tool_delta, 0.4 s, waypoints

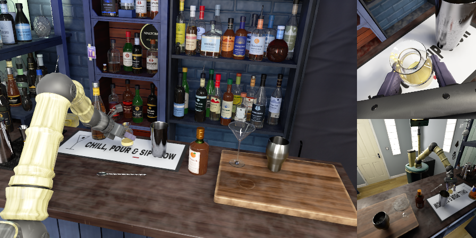R -196 592 1172, 55 62 56, 73 -3 -68, 53. Camera 1677, 2 40 92, 100 -4 0

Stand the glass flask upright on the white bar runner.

R466462516502500503490
